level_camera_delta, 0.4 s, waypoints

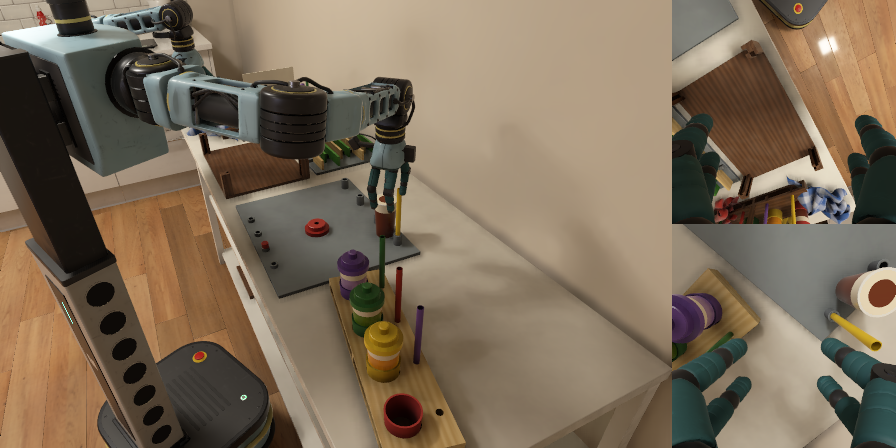R 92 505 864, 0 100 0, 44 0 90, 59, tips 19 -37 131, 19 38 131, -19 38 131, -19 -37 131. L -428 410 1318, 0 100 5, -100 0 7, 112, tips 19 66 131, 19 -66 131, -19 -66 131, -19 66 131. Base. Camera 707, -3 55 83, 100 5 0

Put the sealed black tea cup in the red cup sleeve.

R504524605501522499501t500500500i500500500r500500500 L500500500 B500500500
